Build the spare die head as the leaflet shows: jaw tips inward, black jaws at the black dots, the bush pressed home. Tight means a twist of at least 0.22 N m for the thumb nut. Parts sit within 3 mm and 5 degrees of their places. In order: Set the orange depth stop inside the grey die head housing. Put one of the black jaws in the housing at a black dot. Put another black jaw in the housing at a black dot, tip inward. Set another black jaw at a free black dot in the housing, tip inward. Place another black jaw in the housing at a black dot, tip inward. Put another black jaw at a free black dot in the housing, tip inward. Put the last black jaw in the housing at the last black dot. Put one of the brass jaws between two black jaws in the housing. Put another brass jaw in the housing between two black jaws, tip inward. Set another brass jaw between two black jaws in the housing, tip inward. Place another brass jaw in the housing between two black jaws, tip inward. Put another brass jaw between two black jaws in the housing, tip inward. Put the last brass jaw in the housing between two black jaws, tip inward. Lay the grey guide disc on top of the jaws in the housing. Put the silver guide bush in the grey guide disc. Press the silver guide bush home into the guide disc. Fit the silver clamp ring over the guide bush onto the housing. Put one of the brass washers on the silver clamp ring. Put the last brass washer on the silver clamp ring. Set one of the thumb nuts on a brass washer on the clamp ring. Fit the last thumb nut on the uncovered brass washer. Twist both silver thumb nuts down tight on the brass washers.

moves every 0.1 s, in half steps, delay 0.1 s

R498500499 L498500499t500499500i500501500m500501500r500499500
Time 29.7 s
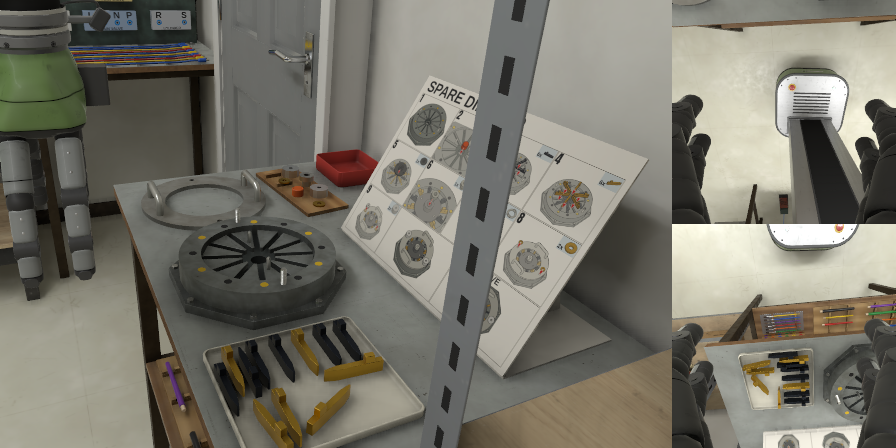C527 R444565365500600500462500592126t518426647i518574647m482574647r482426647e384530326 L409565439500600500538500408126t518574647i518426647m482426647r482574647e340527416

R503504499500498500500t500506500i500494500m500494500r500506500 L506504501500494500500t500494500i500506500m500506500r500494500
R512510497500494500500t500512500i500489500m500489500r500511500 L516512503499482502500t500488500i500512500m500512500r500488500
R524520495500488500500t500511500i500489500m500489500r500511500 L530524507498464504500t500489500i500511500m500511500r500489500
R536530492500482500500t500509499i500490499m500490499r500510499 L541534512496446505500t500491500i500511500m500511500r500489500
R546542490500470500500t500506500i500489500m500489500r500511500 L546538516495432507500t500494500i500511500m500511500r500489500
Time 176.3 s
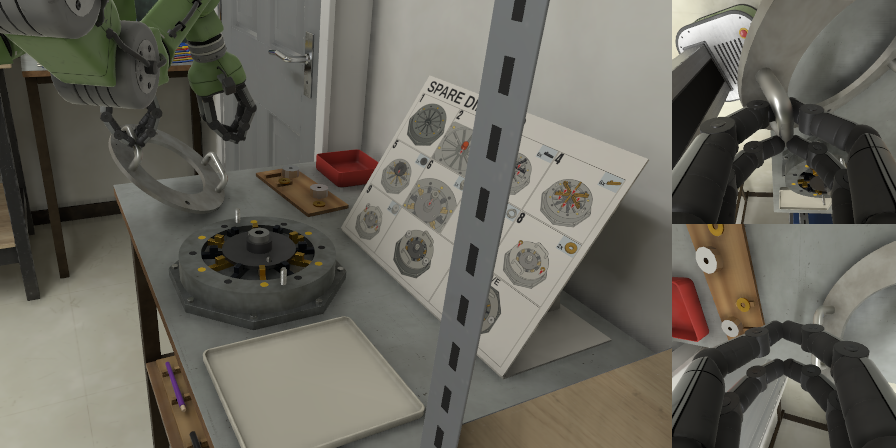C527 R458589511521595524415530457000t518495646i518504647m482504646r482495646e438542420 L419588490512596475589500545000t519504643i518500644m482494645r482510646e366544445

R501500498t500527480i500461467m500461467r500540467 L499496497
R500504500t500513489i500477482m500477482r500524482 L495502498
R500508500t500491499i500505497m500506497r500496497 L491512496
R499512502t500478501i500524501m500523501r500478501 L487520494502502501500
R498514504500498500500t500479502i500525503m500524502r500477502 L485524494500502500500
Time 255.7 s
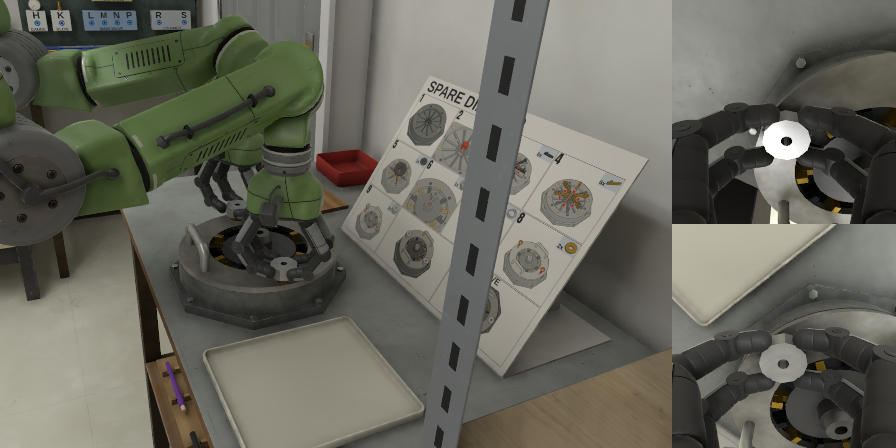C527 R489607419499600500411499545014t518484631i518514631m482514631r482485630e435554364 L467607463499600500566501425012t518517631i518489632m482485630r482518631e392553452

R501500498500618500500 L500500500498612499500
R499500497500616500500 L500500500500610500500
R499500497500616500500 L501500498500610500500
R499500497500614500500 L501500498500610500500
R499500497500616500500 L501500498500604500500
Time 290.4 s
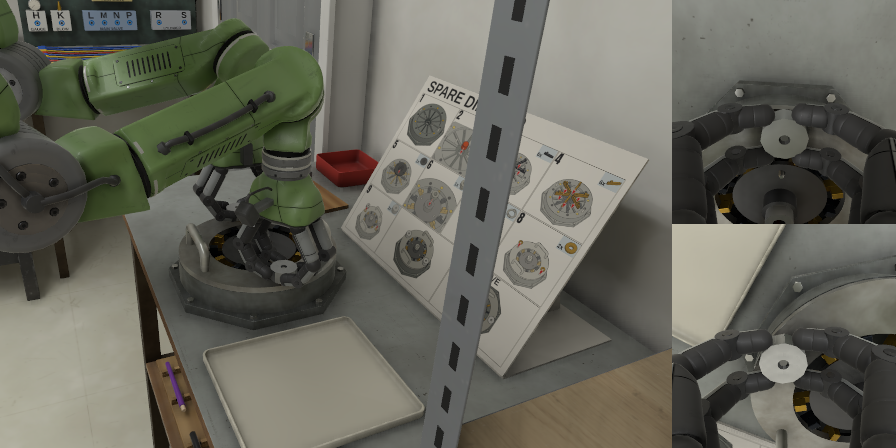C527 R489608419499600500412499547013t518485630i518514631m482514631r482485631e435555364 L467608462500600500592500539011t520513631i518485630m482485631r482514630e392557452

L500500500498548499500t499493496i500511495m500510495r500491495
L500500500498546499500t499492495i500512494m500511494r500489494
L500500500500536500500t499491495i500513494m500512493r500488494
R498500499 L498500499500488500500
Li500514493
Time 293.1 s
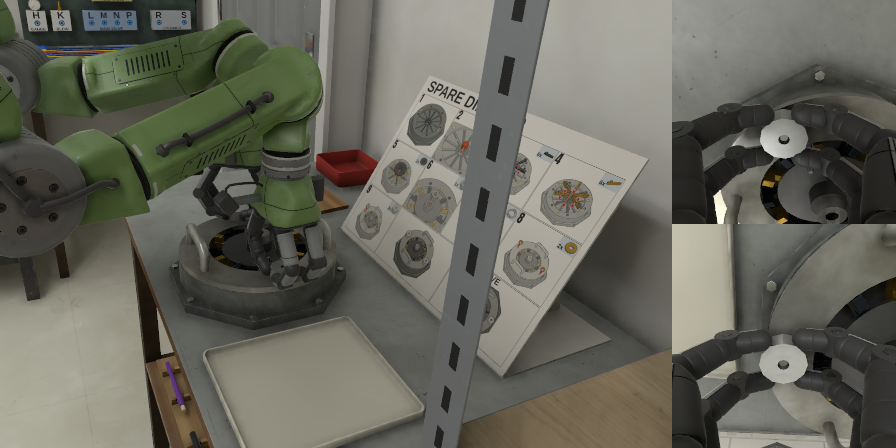C527 R489608419500600500446500584014t518484630i518514631m482515632r482485631e435556364 L467608462500600500600500496011t519512631i518485631m482485631r482514630e392556452

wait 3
Rt500506497m500487492 L500500500500500500500
R501498498500498500500t500503499i500493497m500493497r500507497 L500500500500498500500t499493495i500512494m500511494r500490494
R501498498498494499500t500499500i500499500m500499500r500501500 L500502500498496499500t499500497i500503497m500503496r500498497
R501500498498492499500i500501500m500501500r500499500 L500502500498492499500t499508499i500495499m500495499r500506499
R501500498500488500500t500498500i500502500m500502500r500498500 L500500500500488500500t499511501i500492501m500492500r500509501
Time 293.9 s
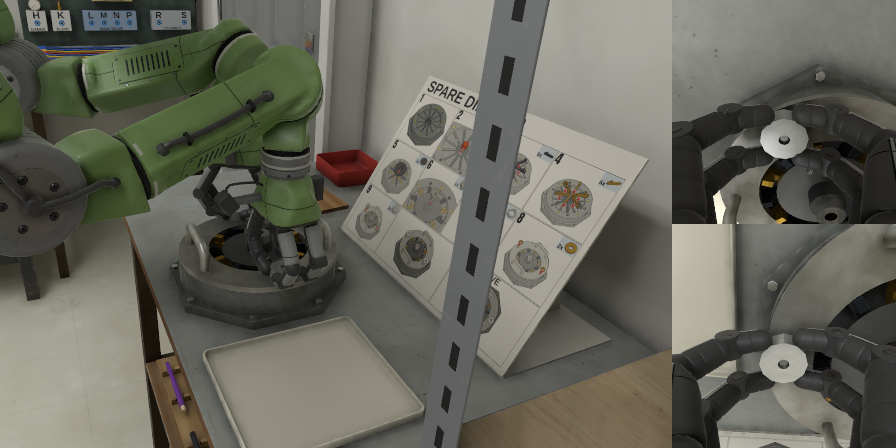C527 R489608419500600500443500582015t518484631i518515631m482515632r482485632e435556365 L467608462500600500600500499013t519514630i518485629m482484630r482515629e392556452

R501500498500484500500t500497500i500503500m500503500r500497500 L500498500500484500500t499511502i500490502m500491501r500510502
R500500500500482500500t500496500i500503500m500504500r500496500 L500500500500482500500t500506500i500494501m500495501r500507501
R498500499500482500500t500494500i500508499m500508499r500493499 L498500499500480500500t500501499i500498500m500499500r500502500
R498498499500484500500t500496500i500509499m500506499 L498498499500482500500t500499499
R498498499500490500500i500505499 L498498499500490500500r500499500
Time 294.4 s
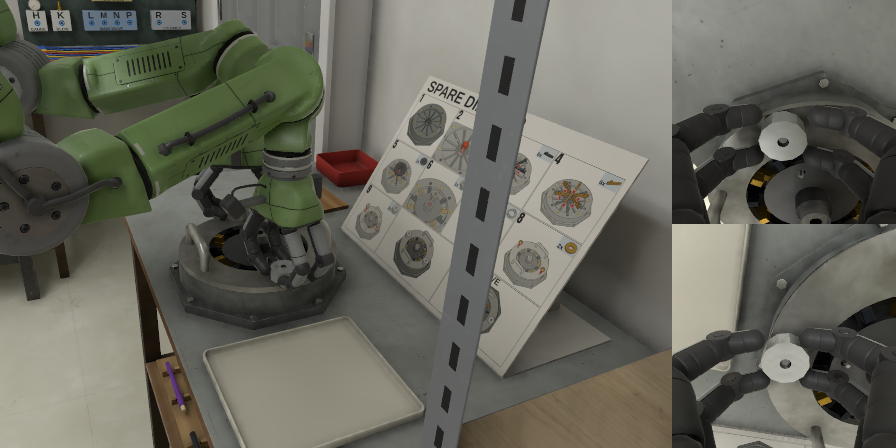C527 R489608418500600500431500572029t518477631i518523631m482522631r482478631e436556365 L467608462500600500599500515031t518524631i518476631m482477631r482524631e392556452

Ri500501500 Lr500499500
Ri500499500
hold
R498496499t500498500i500502500m500502500r500498500 L498496499t500503500i500497500m500497500r500503500
R498484499t500492500i500507500m500508500r500492500 L498484499t500509500i500492500m500491500r500509500
R501468494t500489505i500512505m500512505r500488505 L496468505t500511504i500489505m500488505r500512505
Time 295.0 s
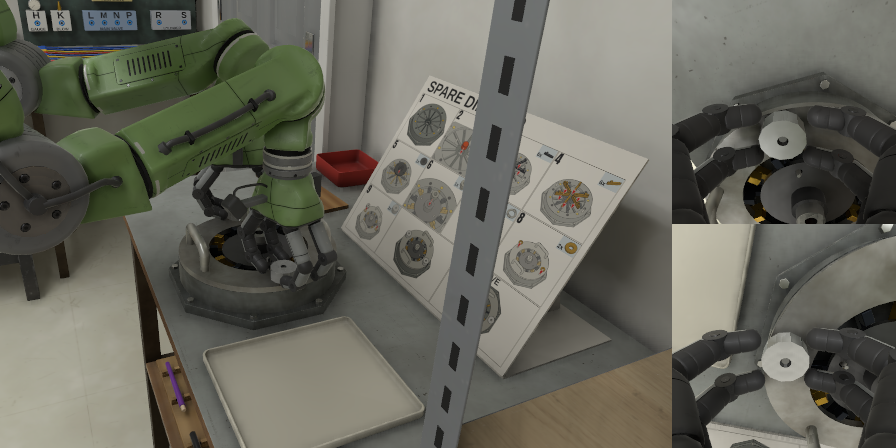C527 R489607419500600500430500571036t518474631i518526631m482526631r482474631e436556365 L467607463500600500599500516038t518527631i518473631m482474631r482527631e392556452

R511448476t500491504 L488448523
R519436456m500505503 L477436542i500495503
R532434433t500499500 L465434563
R538440419 L458440580
R539446417 L456448584
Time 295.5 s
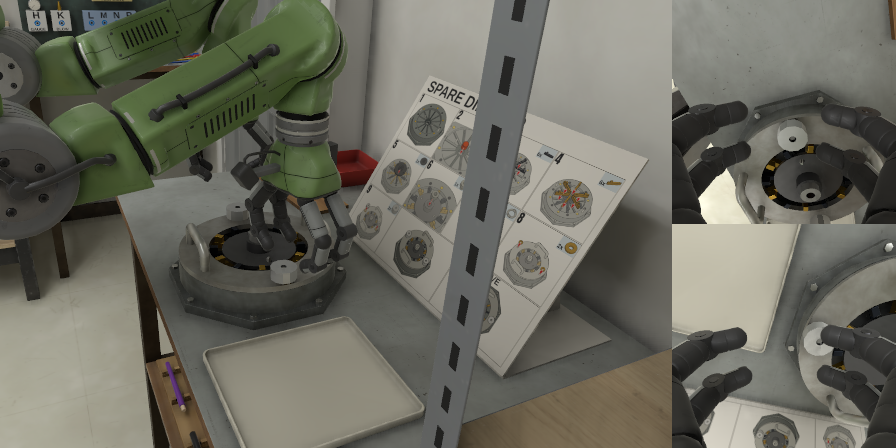C527 R496591405500600500430500571054t518465635i518536635m482535635r482465636e435550364 L460591476501600499599500516054t518535635i518465635m482465635r482535636e391551452

R536454424t500499501 L462456575t500501501
R528466442 L471466555
R519478462 L480478535
R509490480 L489488519
Re492482499 Le496480498
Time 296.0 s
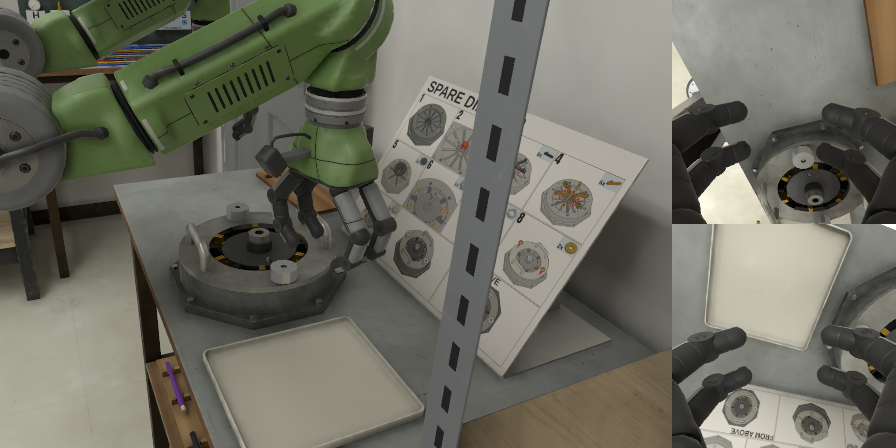C527 R503583392500600500430500571055t518465636i518536636m482535635r482465636e435545364 L454583489500600499599500516055t518536636i518465635m482465635r482536636e391546453

Re495486498
hold
hold
hold
hold
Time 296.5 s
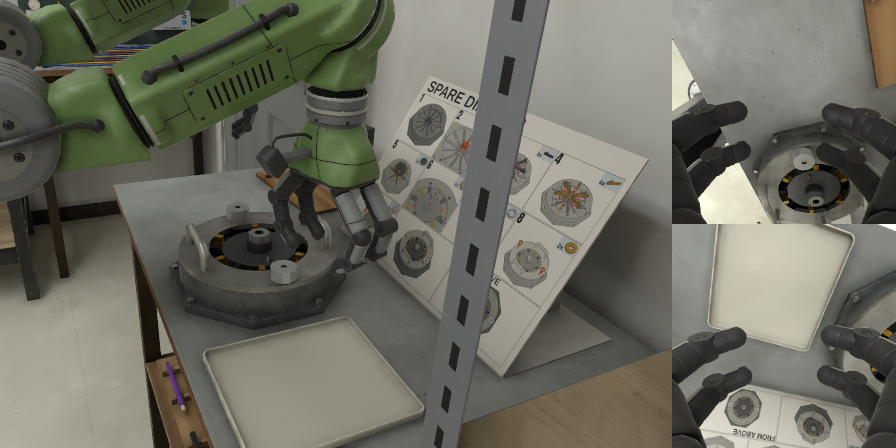C527 R503583392500600500430500571055t518465636i518536636m482535635r482465636e435543364 L454583489500600500599500516055t518536636i518465635m482465635r482536636e390543452

hold
R498498499
hold
hold
hold
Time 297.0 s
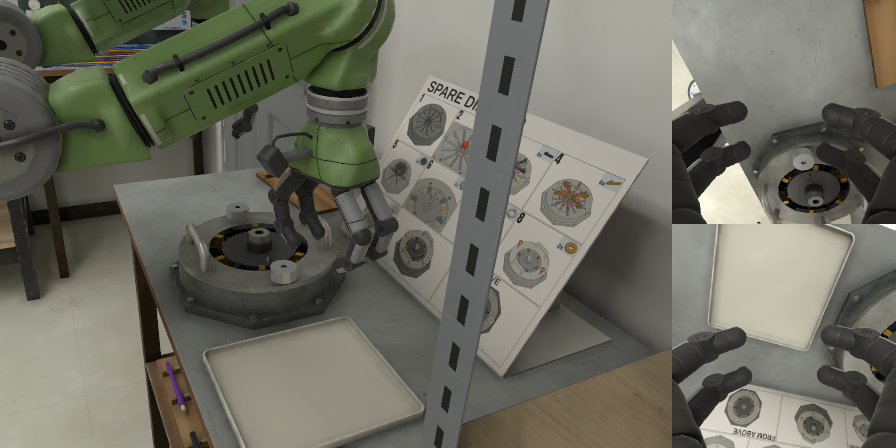C527 R503583392500600500430500571055t518465636i518536635m482535635r482465636e435543364 L454583489500600500599500516055t518536636i518465635m482465635r482536636e390543452

done
